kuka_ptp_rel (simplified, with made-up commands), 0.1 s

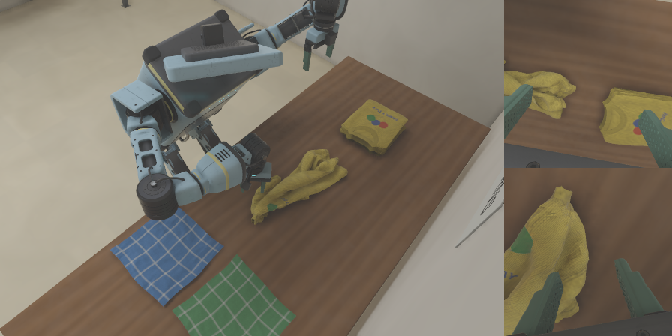R joints 130 36 -91 118 96 -89 132, 439 -121 874, 1 1 -100, -77 -64 -1, 55. L joints 169 61 -88 115 -51 115 -122, 351 298 1131, 5 -1 -100, 9 100 -1, 110. Torso joints 315. Base. Camera 879 -669 1903, -39 47 -79, 74 67 4

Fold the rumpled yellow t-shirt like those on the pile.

R: PTP_REL {A1 -0.28, A2 -0.40, A3 -0.39, A4 0.43, A5 -0.76, A6 0.42, A7 5.01}
